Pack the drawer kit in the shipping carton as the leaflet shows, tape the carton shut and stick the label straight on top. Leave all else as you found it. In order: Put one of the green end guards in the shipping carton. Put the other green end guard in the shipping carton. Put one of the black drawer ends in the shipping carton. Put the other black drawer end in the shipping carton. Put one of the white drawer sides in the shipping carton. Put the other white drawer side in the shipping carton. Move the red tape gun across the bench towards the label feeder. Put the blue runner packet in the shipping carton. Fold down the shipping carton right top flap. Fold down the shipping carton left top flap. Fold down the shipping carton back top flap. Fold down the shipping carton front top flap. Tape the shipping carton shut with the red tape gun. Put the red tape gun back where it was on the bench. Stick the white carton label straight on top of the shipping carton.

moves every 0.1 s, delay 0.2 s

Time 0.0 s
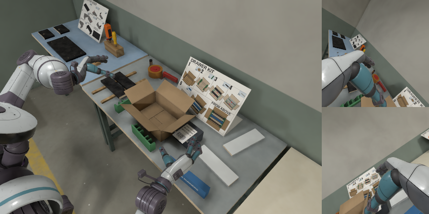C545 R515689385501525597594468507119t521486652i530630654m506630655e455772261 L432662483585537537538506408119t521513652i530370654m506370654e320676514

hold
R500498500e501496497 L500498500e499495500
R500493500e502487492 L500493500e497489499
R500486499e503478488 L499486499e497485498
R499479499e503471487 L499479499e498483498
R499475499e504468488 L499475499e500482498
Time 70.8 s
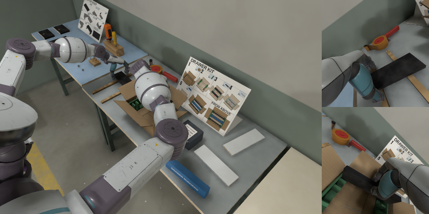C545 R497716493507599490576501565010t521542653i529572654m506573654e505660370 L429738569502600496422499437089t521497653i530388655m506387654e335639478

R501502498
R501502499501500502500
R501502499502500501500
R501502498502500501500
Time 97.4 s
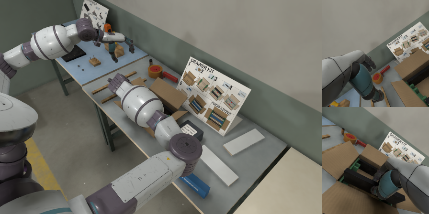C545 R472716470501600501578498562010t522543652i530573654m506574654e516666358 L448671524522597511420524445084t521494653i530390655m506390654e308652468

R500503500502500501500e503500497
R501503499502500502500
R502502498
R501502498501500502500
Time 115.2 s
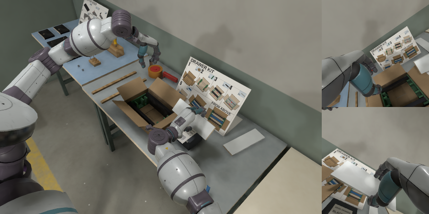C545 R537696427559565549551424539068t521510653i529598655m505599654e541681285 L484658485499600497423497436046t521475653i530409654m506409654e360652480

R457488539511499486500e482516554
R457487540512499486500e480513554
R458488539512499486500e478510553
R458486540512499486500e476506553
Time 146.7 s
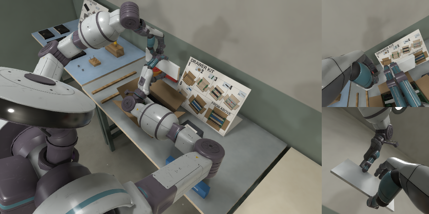C545 R502662485576499565498400501083t521506653i530609655m506609655e540684366 L492654496501600494429497430006t522444651i531419654m506417654e368649490

R499500479t500501500e506514485
R505500464t500501500e513522471 L498505497
R517501454500500501500e522518460 L493516492501501500500
R531501450498500502500e531506453 L486528487502502501500
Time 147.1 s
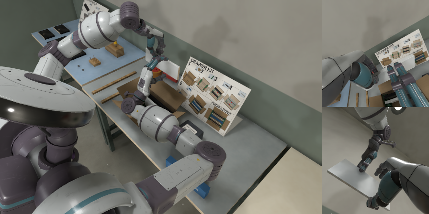C545 R502662480576499565498400501085t521505653i530610655m506610655e542685363 L492654497501600494429497430006t522445651i530419654m506418654e368649490

R539504453495500506500e533500448 L480539484502503502500
R542506456493500509500e532498446 L476546482502503502500
R543506459491500510500e529496445 L475548481502503502500
R544509459490500511500e527495442 L475549481501503502500
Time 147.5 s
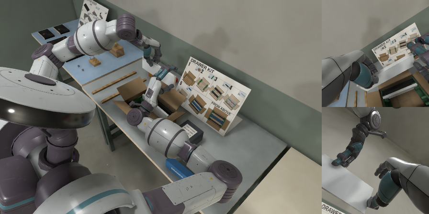C545 R514663461576507565504400506085t521505653i530610655m506610655e552690345 L486666492499600497427497432006t523444651i530419654m506418654e360652488

R545508459490500511500e525492441 L476547481501502502500
R545509459489500511500e523489439 L476547481502502503500
R544509460489500511500e520487438 L477547480502503503500t502473487
R545507461490500512500e517483436 L480542484502503502500
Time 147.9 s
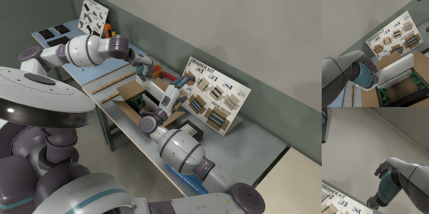C545 R531668444573526564518404519085t521505653i530610655m506610655e563687322 L476686484496600500425497434006t523444651i530419654m506418654e346653483

R545508460490500512500e514480434 L486537489501502502500
R545508460489499512500e511476433 L493532494502501502500
R545509461489499511500e508473433 L499528497502500502500
R546508461489499511500e503471434 L501522498
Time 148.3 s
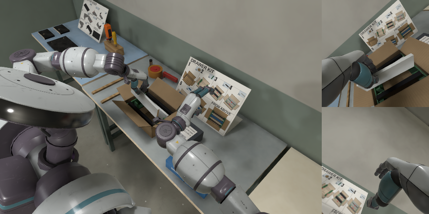C545 R548672428566547559533412533085t521505653i530610655m506610655e570681296 L468702479493600503423497437006t523444651i530419654m506418654e337653479

R546508461489500512500e499470434
R545508460489500512500e495469436
R544508460490499512500e491469439 L499499500
R545509460490499512500e489469441
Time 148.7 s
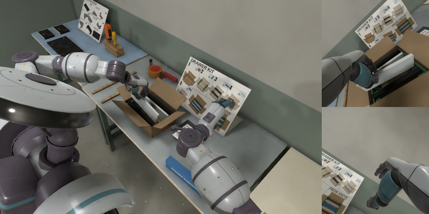C545 R566676412557565551546424545085t521505653i530610655m506610655e571670269 L469710478492600505423497436006t523444651i530419654m506418654e337656479

R546509461489499512500
R546508461489499512500
R546508461489499512500
R546508461490500511500
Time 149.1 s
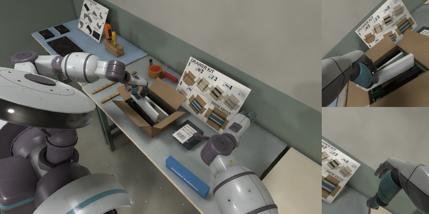C545 R583681395544580541557440556085t521505653i530610655m506610655e567658246 L468710478492600505423497436006t523444651i530419654m506418654e337656479

R546509461490500511500e487480473
R546510462489499512500
R547509462489499512500
R546510462489499512500
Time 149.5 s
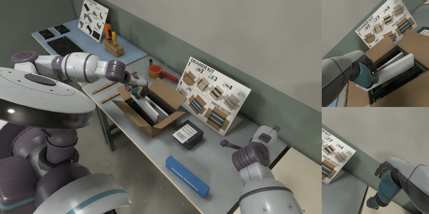C545 R601685379531591529565458564085t521505653i530610655m506610655e561650232 L468710478492600505423497436006t523444651i530419654m506418654e337656479

R546510461490500511500 Lt501474487i499520493
R546510461490500511500
R546510462489500511500
R543510465490500511500e505495508
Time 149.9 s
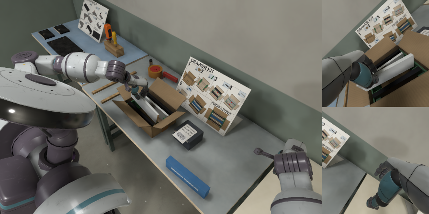C545 R618689362515598515569479569085t521505653i530610655m506610655e558647226 L468710478492600505423497436006t522444651i529419654m506418654e337656479

R535509471491500509500
R525505480494500506500
R511502491
R503500497499500500500
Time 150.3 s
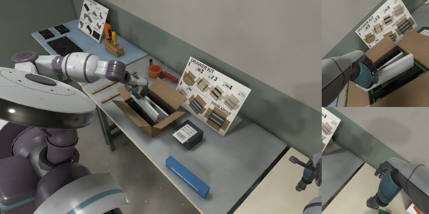C545 R633693348500600503570498571085t521505653i530610655m506610655e559645228 L468710478492600505423497436006t522444651i529419654m506418654e337656479

hold
hold
L500501500501500499500
L500502500501500498500
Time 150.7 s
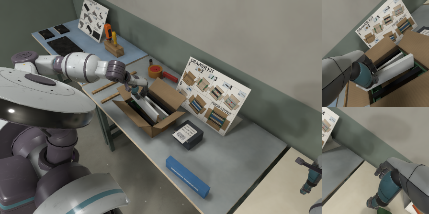C545 R635693347499600501570500571085t521505653i530610655m506610655e559645229 L468710478492600505423497436006t522444651i529419654m506418654e337656479

L500503499501500497500
L500502499500499497500
L499502499500499497500
L499503500501500497500
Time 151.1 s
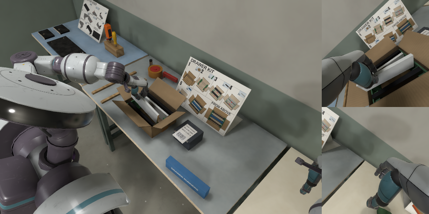C545 R635694347499600501570500571085t521505653i530610655m506610655e559645229 L468711478494600506423500436006t522444651i529419654m506418654e336656479

L500507500501500497500
L500510499
L502510497
L504508496
